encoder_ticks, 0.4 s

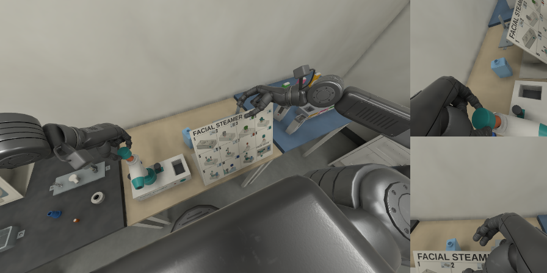R joints 108 108 -108 132 97 -38 45, 343 -305 345, 12 70 -71, 98 -17 0, 44, tips 15 17 125, 24 76 126, 7 76 125, -10 40 66, -21 39 59. L joints 123 55 -124 134 75 -42 41, 358 126 309, 0 1 -100, -70 71 1, 16, tips 16 -25 124, 16 -67 125, 7 -45 63, -10 -43 56, -22 -42 51. Torso joints 369. Base. Head -23 54. Camera 58 -30 691, 53 -23 -81, -39 -92 0
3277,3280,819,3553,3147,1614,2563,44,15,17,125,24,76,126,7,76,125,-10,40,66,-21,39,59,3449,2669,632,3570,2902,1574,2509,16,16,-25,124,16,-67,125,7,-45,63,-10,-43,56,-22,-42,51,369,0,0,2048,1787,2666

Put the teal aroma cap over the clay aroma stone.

3277,3280,819,3553,3147,1614,2563,45,15,17,125,24,77,126,6,77,125,-10,40,66,-21,39,59,3438,2665,634,3583,2872,1571,2540,1,21,-60,109,21,-31,109,7,-45,63,-10,-42,56,-22,-42,51,369,0,0,2048,1787,2665
